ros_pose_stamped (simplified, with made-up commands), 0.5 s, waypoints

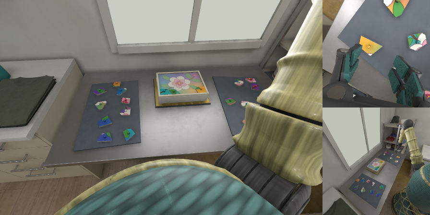R 180 -826 924, 0 0 -100, 99 -11 0, 68. Base. Head -32 50. Camera 115 -42 1430, 55 -34 -77, -52 -85 0
pose: {position: {x: 0.1797, y: -0.8265, z: 0.9241}, orientation: {x: 0.744, y: 0.668, z: -0.003, w: 0.000}}
gripper: {position: 0.0675}
base: {forward: 0.0000, left: 0.0000, turn_left: 0.000}
head: {pan: -0.550, tilt: 0.872}

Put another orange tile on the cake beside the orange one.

pose: {position: {x: 0.1510, y: -0.8461, z: 0.8891}, orientation: {x: 0.747, y: 0.665, z: -0.007, w: 0.001}}
